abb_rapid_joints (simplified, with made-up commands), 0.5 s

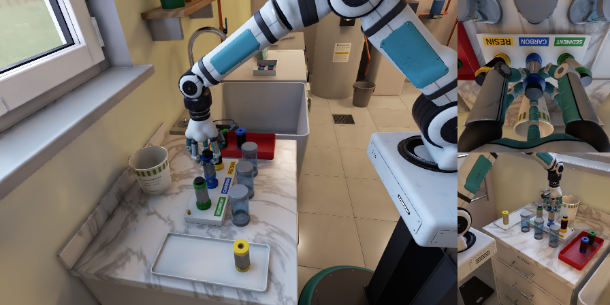R joints 10 37 88 0 55 -40, 651 -100 149, 0 0 -100, 87 50 0, 32, tips 0 -25 145, 24 -7 145, 14 19 146, -14 19 145, -22 -7 146. Torso joints 846. Base. Camera 479 557 650, 12 -80 -59, -99 -9 -8
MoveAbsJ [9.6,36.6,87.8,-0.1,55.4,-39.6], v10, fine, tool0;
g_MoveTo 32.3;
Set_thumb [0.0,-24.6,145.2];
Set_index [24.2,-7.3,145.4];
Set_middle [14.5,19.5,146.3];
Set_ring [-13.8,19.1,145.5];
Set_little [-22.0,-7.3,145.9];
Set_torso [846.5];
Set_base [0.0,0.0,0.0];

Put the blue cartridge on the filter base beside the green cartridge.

MoveAbsJ [9.6,39.1,88.2,-0.1,52.6,-39.6], v60, fine, tool0;
g_MoveTo 17.3;
Set_thumb [0.0,5.3,125.3];
Set_index [-15.7,2.8,113.5];
Set_middle [-14.2,-14.8,112.4];
Set_ring [11.7,-13.5,114.4];
Set_little [18.0,6.8,113.8];
Set_base [-0.1,0.0,0.0];
